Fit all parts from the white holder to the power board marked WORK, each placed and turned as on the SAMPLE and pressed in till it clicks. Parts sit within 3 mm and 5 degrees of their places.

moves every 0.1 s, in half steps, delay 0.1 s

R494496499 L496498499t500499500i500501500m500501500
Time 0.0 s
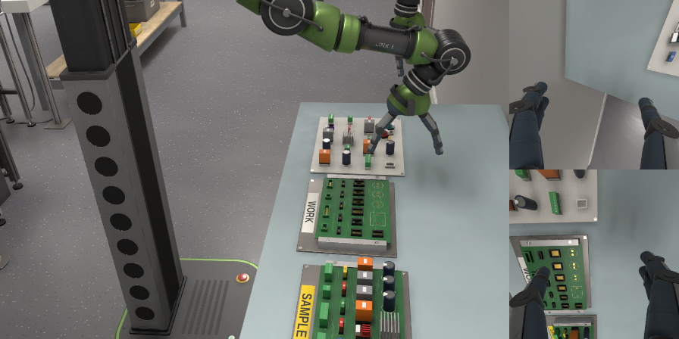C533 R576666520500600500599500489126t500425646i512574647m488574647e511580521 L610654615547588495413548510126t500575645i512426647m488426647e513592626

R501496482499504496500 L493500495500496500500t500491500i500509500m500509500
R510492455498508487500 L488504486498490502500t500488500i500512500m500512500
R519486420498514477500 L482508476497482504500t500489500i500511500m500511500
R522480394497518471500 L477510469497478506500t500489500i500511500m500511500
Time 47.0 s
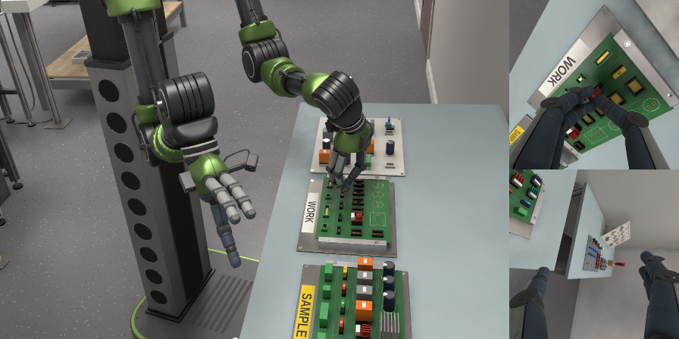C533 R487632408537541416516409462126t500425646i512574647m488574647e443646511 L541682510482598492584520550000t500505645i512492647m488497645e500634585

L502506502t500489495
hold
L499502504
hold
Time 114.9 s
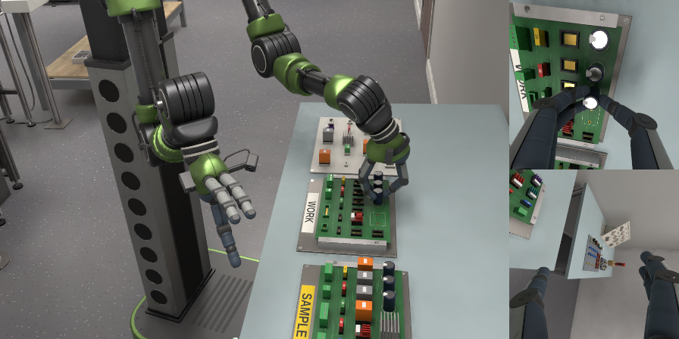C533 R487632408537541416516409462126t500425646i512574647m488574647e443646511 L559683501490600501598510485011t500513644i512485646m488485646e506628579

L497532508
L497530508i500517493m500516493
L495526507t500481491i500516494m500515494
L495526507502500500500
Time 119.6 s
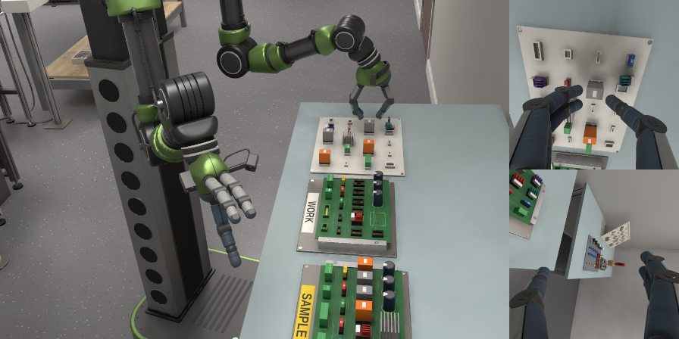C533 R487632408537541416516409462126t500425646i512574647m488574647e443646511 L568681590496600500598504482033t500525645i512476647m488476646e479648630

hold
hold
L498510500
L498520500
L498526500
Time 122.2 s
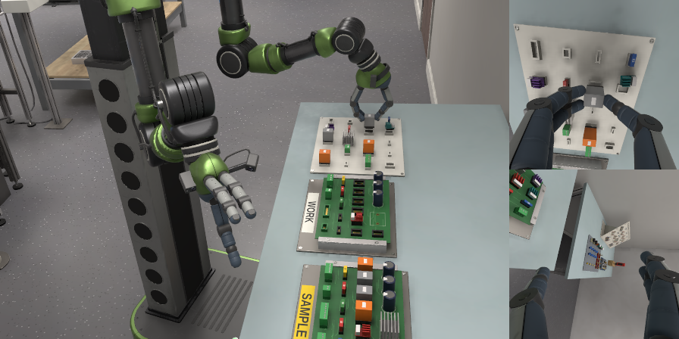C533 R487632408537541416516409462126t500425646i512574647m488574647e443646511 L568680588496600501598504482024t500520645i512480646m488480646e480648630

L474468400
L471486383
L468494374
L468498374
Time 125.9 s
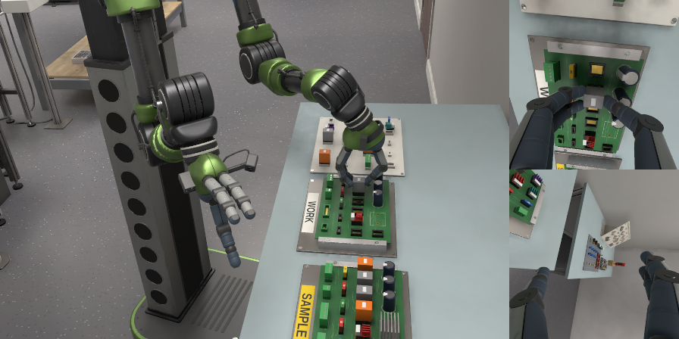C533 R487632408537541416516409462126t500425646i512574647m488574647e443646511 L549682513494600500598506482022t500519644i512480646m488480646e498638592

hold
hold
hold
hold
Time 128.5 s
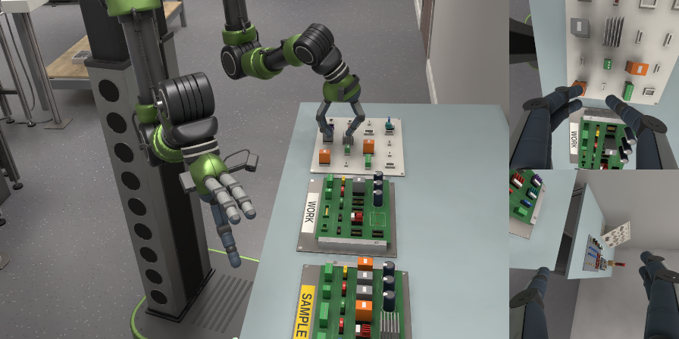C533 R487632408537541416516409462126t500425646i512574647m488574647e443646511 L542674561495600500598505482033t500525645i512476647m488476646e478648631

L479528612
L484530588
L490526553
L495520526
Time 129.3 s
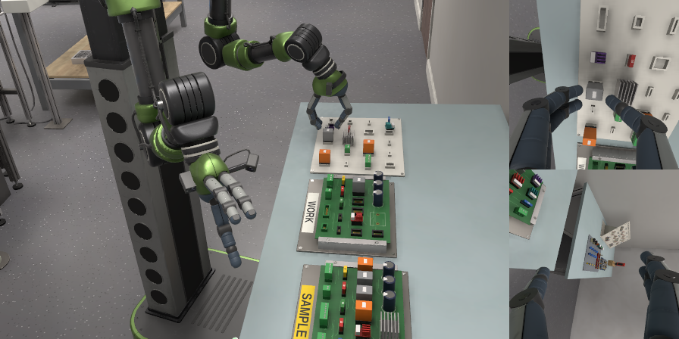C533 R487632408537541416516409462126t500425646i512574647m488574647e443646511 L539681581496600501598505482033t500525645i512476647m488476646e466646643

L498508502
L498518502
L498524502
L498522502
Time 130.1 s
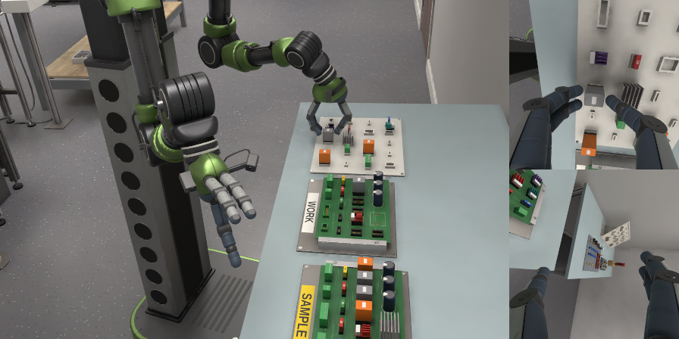C533 R487632408537541416516409462126t500425646i512574647m488574647e443646511 L539685581496600501598504482033t500525645i512476647m488476646e465646644

hold
Lt500496500i500505500m500504500
hold
Lt500496500i500505500
Lt500496500i500505500m500504500
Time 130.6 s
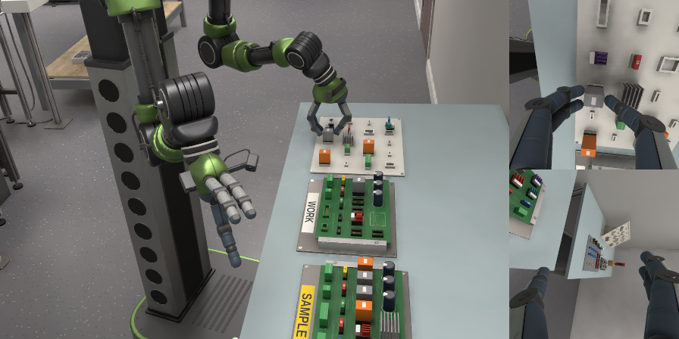C533 R487632408537541416516409462126t500425646i512574647m488574647e443646511 L539686581496600501598504482027t500523645i512479647m488478646e465646644

Lt500501500i500500499m500501500
Lt500497499i500503499m500501500
Lt500494498i500505498m500504499
Lt500491497i500507498m500506498
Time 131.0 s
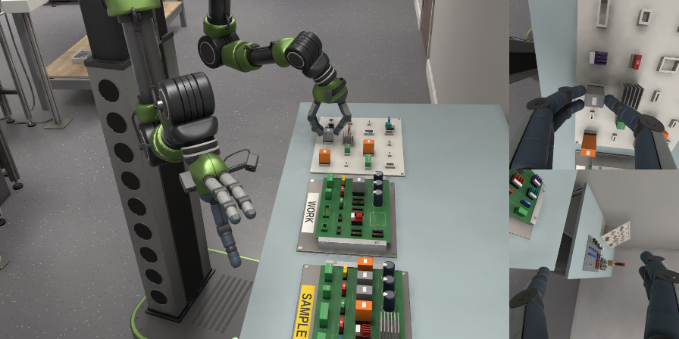C533 R487632408537541416516409462126t500425646i512574647m488574647e443646511 L539686581496600501598504482026t500522645i512480646m488479646e465646644

L498496502
L498490502i500507498
L498480502
L500470502
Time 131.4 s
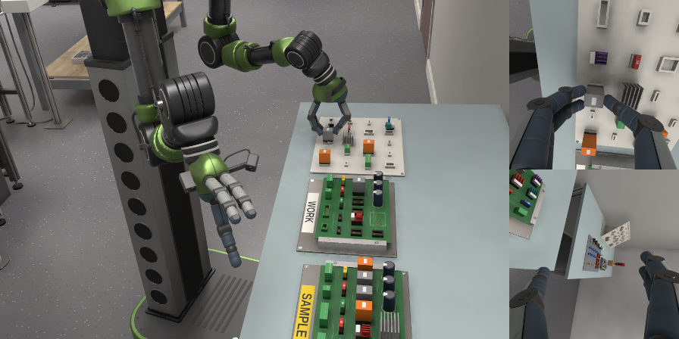C533 R487632408537541416516409462126t500425646i512574647m488574647e443646511 L539684581496600501598504482024t500521645i512480646m488480646e465646644

L501464484
L504462456
L508464422
L513468397
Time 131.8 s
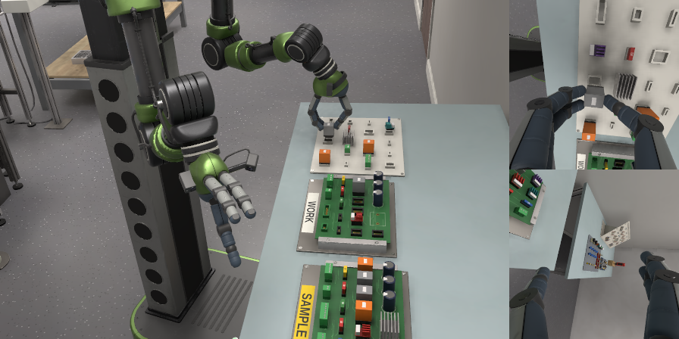C533 R487632408537541416516409462126t500425646i512574647m488574647e443646511 L539678574496600501598504482024t500521645i512480646m488480646e471647640

L514472381
L515472373
L514474372
L514474372
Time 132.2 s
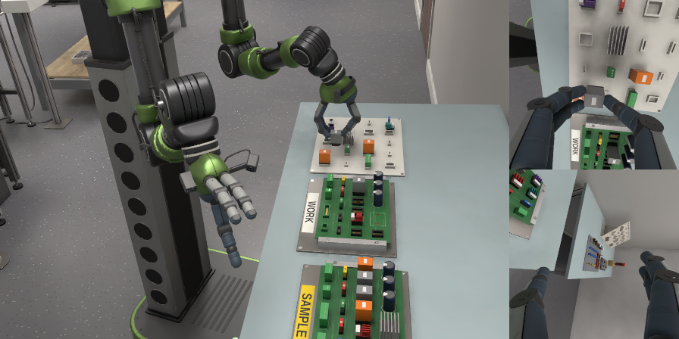C533 R487632408537541416516409462126t500425646i512574647m488574647e443646511 L542674556496600501598504482024t500521645i512480646m488480646e480648628

L513474374
L515474375
L515474375
L515474373
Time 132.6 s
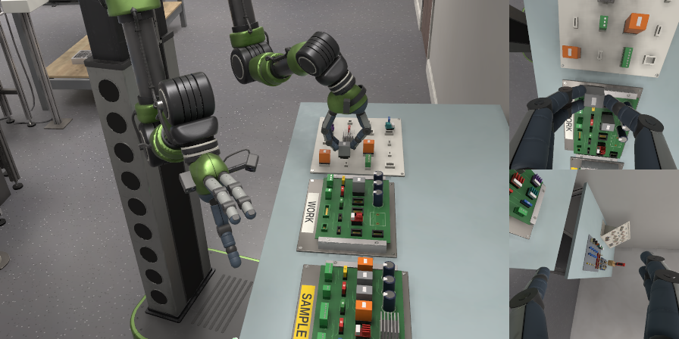C533 R487632408537541416516409462126t500425646i512574647m488574647e443646511 L544670530496600502598505482024t500521645i512480646m488480646e492643605

L513482374
L515498377
L511522396
L507546428
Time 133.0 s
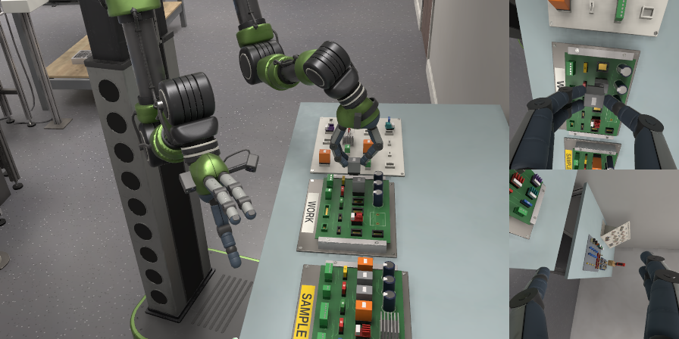C533 R487632408537541416516409462126t500425646i512574647m488574647e443646511 L547669509496600502598505482024t500521645i512480646m488480646e498635587

L503554464
L500542488
L500524500
hold
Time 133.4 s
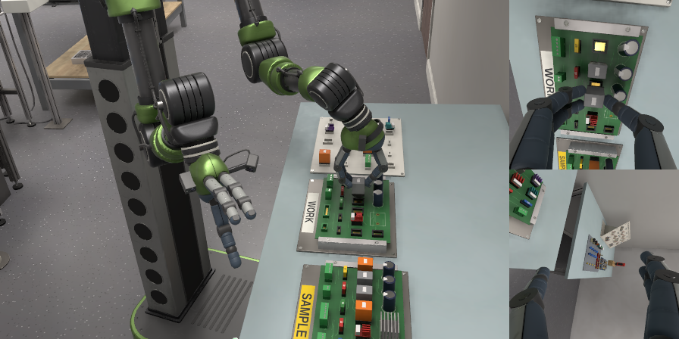C533 R487632408537541416516409462126t500425646i512574647m488574647e443646511 L547676503496600502598505482024t500521645i512480646m488480646e499634584

hold
hold
hold
L499504504500498502500t500487496i500512497m500511497
L501510504499498504500t500480492i500518494m500517494
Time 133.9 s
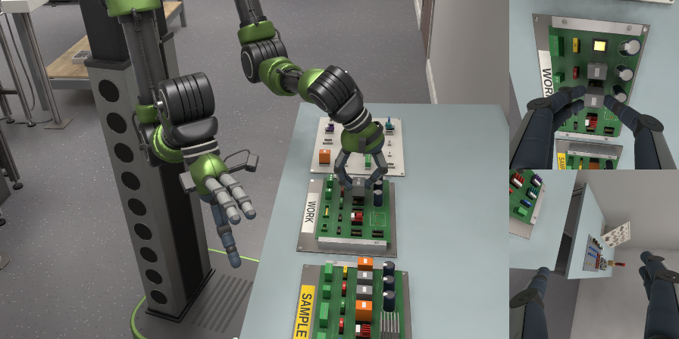C533 R487632408537541416516409462126t500425646i512574647m488574647e443646511 L547677504495600501598505482023t500521645i512481646m488480646e499634585

L501512504t500479491i500518493m500517493
L500512502t500478491i500518493m500517493
L500512502
L498512502
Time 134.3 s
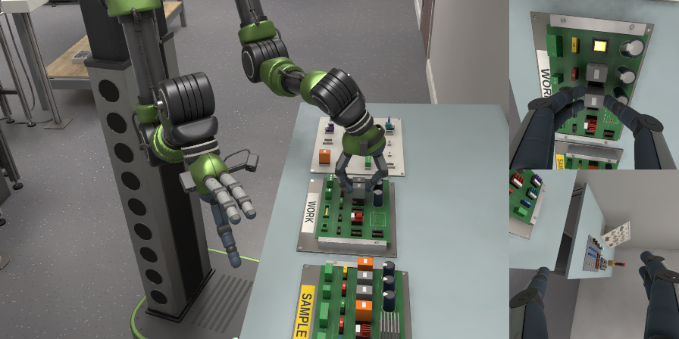C533 R487632408537541416516409462126t500425646i512574647m488574647e443646511 L548680504494600501598506483022t500520644i512481646m488481646e499634585

L499514504
L497520506
L497528508
L497534508
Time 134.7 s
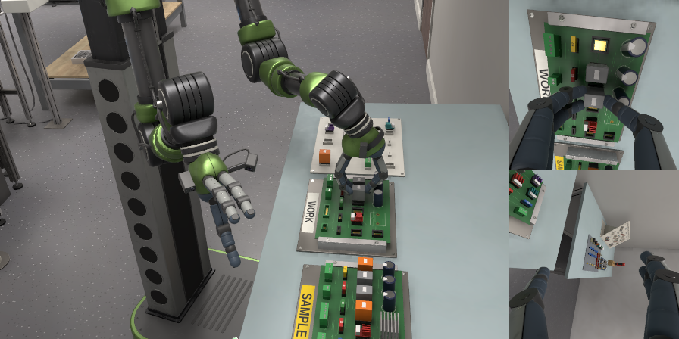C533 R486632408537541416516409462126t500425646i512574647m488574647e443646511 L548681504494600500598506483022t500520644i512481646m488481646e499634585

L497532508500500502500
hold
hold
hold
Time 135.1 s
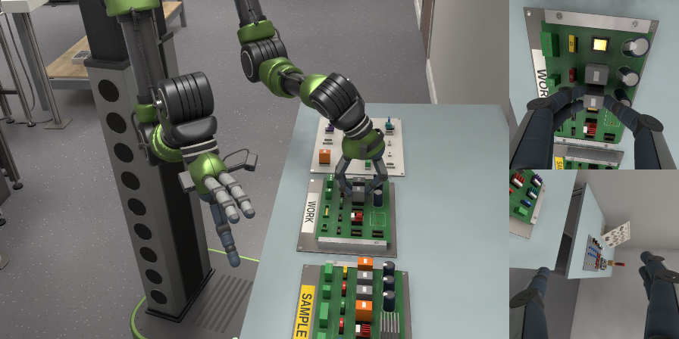C533 R486632408537541416516409462126t500425646i512574647m488574647e443646511 L548682504494600499598506483022t500519644i512481646m488480645e499634585

L497510506
L497496504
L500494502
L500494502
L497494504
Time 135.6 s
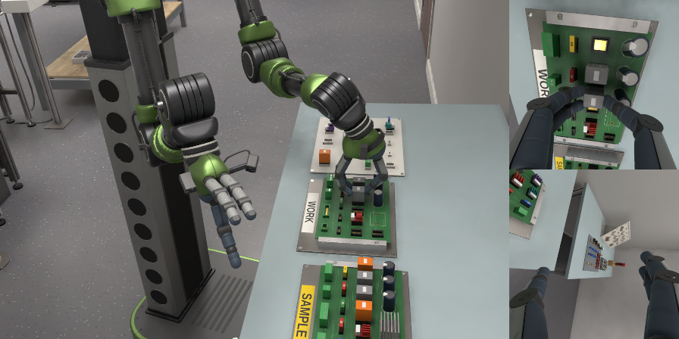C533 R487632408537541416516409462126t500425646i512574647m488574647e443646511 L548682504493600501598507483022t500519644i512480646m488480646e499634585

L497494504
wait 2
L500500502
L500504502t500484494i500514495m500513496
Lt500494498i500505499m500505499
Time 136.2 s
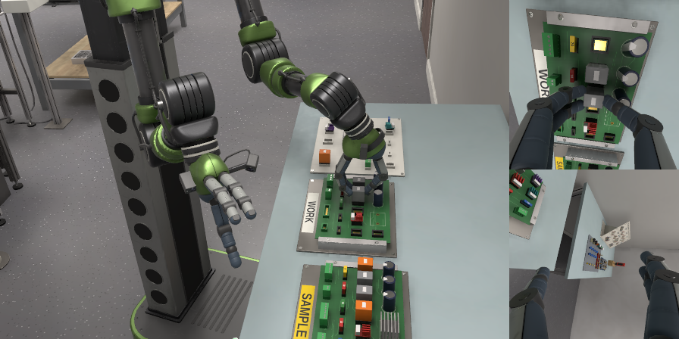C533 R487632408537541416516409462126t500425646i512574647m488574647e443646511 L548682504493600500598506483022t500519644i512480646m488480646e499634585

Lt500501500i500499500m500499500
L497502504t500501500i500499500m500499500
hold
L497494504
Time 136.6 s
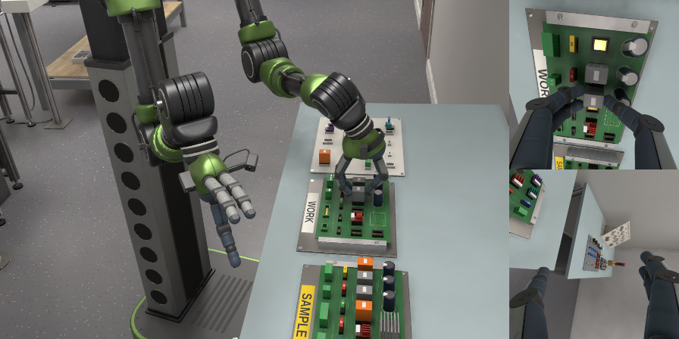C533 R487632408537541416516409462126t500425646i512574647m488574647e443646511 L548682504493600500598506483026t500521644i512478646m488478646e499634585

L497484504
L497470504
L497456506
L499438516
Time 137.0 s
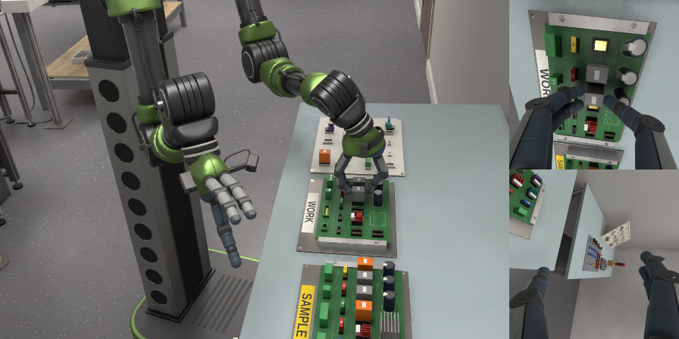C533 R487632408537541416516409462126t500425646i512574647m488574647e443646511 L547679504493600500598507483026t500522645i512479646m488478646e499634585

L502428535t500503500i500496500m500498500
L503442570498500500500t500504501m500497500
L505468603t500504501
L505498625498500500500t500503501
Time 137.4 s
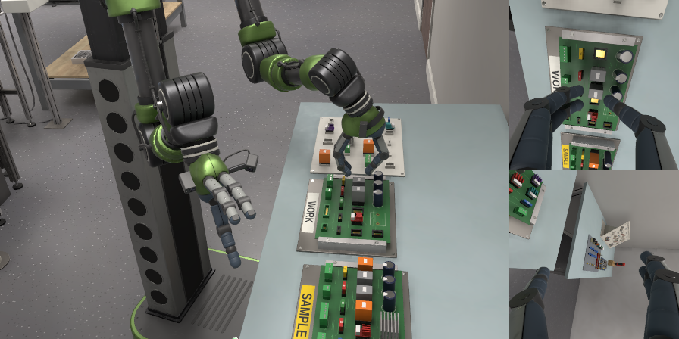C533 R487632408537541416516409462126t500425646i512574647m488574647e443646511 L548669509494600500598506483030t500523645i512476646m488477646e499635588

L506514631498500500500
L506524633498500500500m500499500
L506526631498500500500t500501500
L506526631498500500500
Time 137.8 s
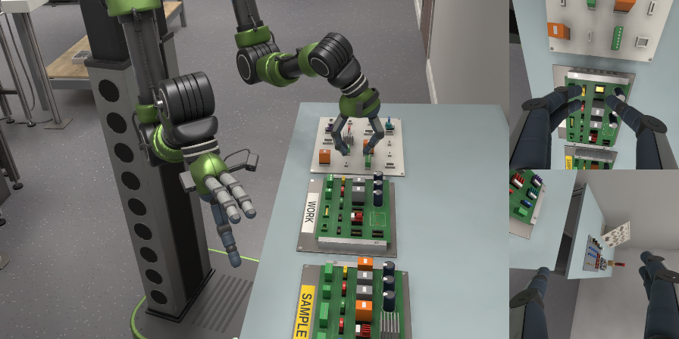C533 R487632408537541416516409462126t500425646i512574647m488574647e443646511 L549671533494600498598506482034t500526646i512475646m488475646e492645609

L507526629498500500500
L506526631498502500500
L506526631498502500500
L506528631496500499500
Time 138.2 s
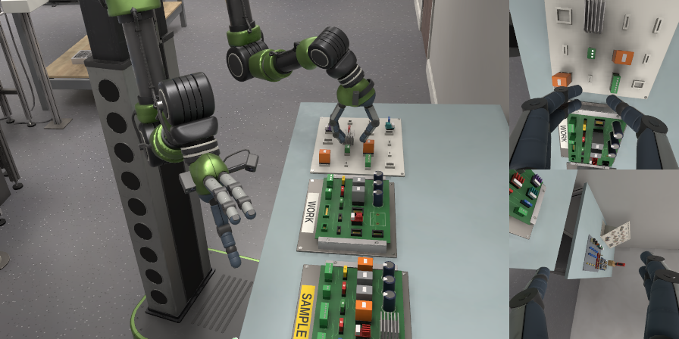C533 R487632408537541416516409462126t500425646i512574647m488574647e443646511 L551675552494600496598505482035t500527645i512475646m488475646e486647621

L507530627
L504530609
L502530586
L501526551500502498500
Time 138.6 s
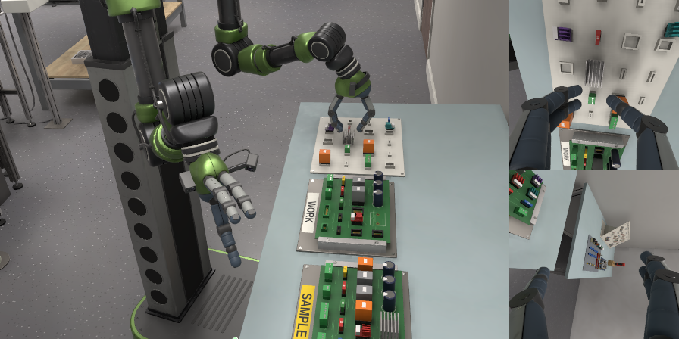C533 R487632408537541416516409462126t500425646i512574647m488574647e443646511 L552680574494600494598505482035t500527645i512475646m488475646e475648634

L502520525
hold
L500506502500500500500
L498502502
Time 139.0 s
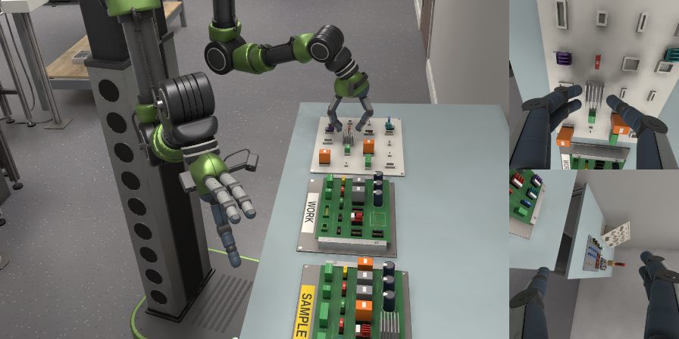C533 R487632408537541416516409462126t500425646i512574647m488574647e443646511 L553684580495600494598504481035t500527645i512475646m488475646e471647636

hold
hold
L498508502
L498518502
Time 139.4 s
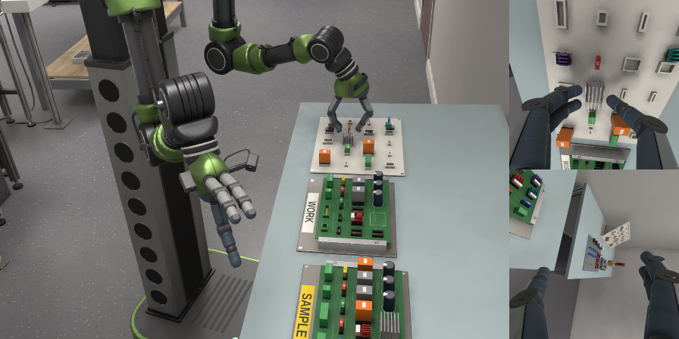C533 R487632408537541416516409462126t500425646i512574647m488574647e443646511 L553684580494600494598504481035t500527645i512475646m488475646e470647636

L498524502
L498520502
L500514502
L500510502
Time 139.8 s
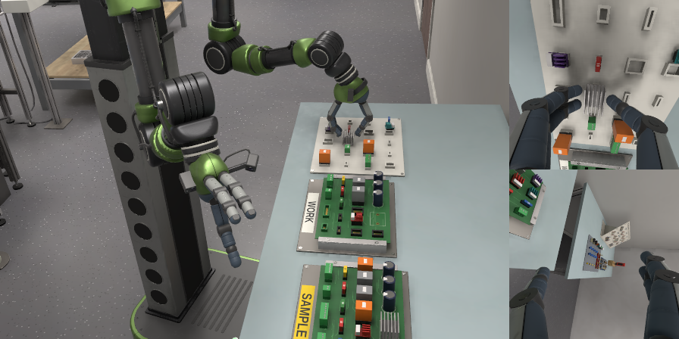C533 R487632408537541416516409462126t500425646i512574647m488574647e443646511 L553688580494600494598504481035t500527645i512475646m488475646e470647637

hold
hold
hold
Lt500495500i500505500m500504500
hold
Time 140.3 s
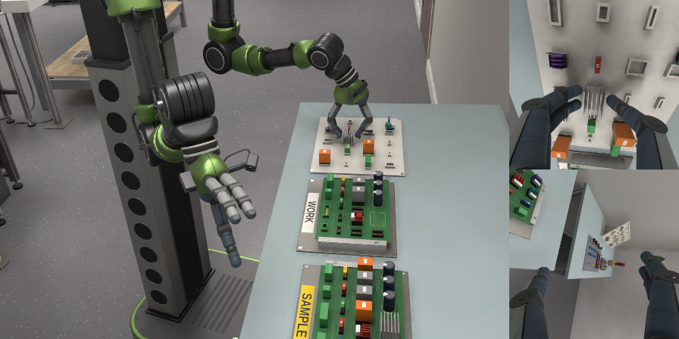C533 R487632408537541416516409462126t500425646i512574647m488574647e443646511 L553689580494600494598504481033t500526645i512476646m488475646e470647637

Lt500495500
Lt500499500i500501500m500504500
Li500499500m500501501
Lt500496499i500503499m500501500
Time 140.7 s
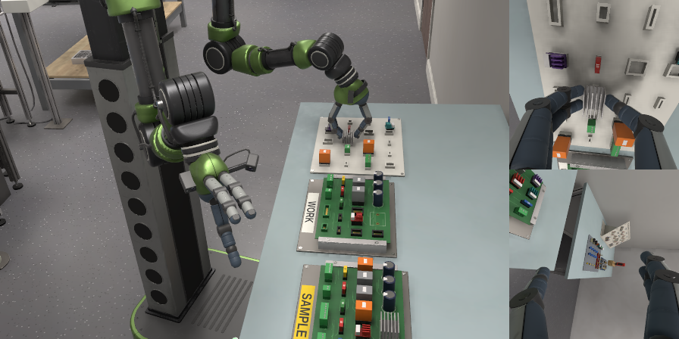C533 R487632408537541416516409462126t500425646i512574647m488574647e443646511 L553689580494600494598504481028t500523646i512478647m488478646e470647637

Lt500492498i500506499m500503499
Lt500490497i500508498m500506498
L500496502i500507498
L498490502i500508498m500507498
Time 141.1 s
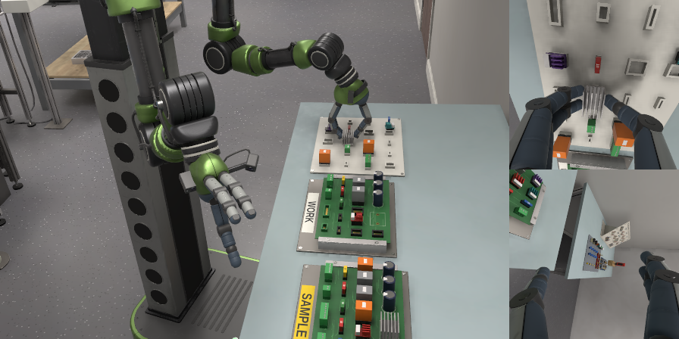C533 R487632408537541416516409462126t500425646i512574647m488574647e443646511 L553689580494600494598504481026t500521645i512478647m488478647e470647637

L498480502
L498470502
L500460488
L501452462
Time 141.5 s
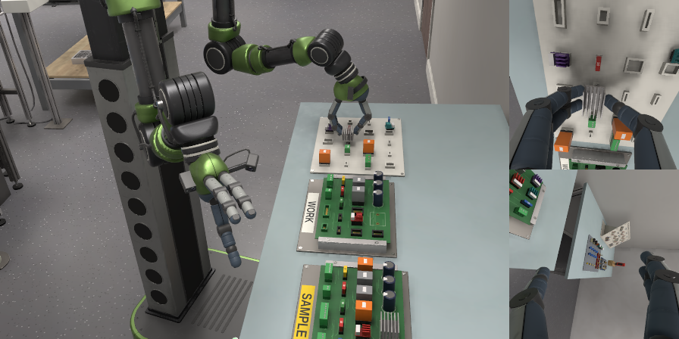C533 R487632408537541416516409462126t500425646i512574647m488574647e443646511 L553684580495600494598504481026t500521645i512479647m488478647e470647636

L503454427
L505462397
L505474377
L506480369500500502500
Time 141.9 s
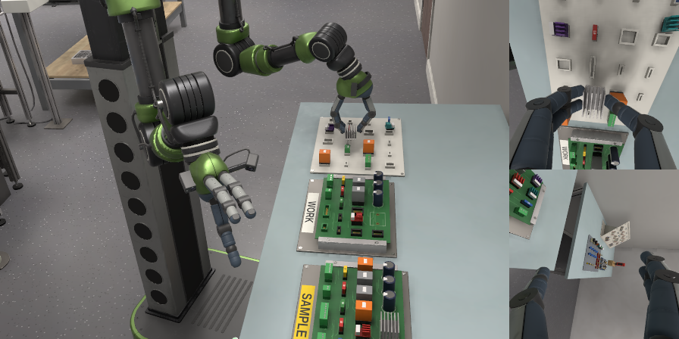C533 R487632408537541416516409462126t500425646i512574647m488574647e443646511 L553678564495600494598504481026t500521645i512479647m488478647e481648628

L504482369
L504482369
L504482369
L506482369
